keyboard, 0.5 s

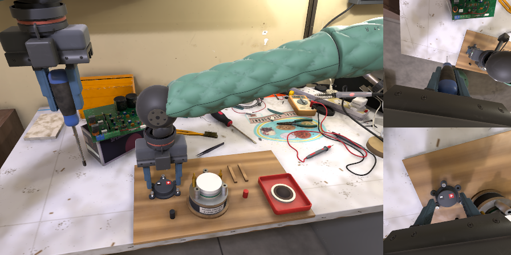R -66 462 451, 0 100 0, 98 0 17, 60. L -212 210 389, 0 100 -1, 98 1 18, 29. Camera 1261, 0 56 83, 100 -1 0

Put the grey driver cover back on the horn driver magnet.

R> f11 s1 L> x29
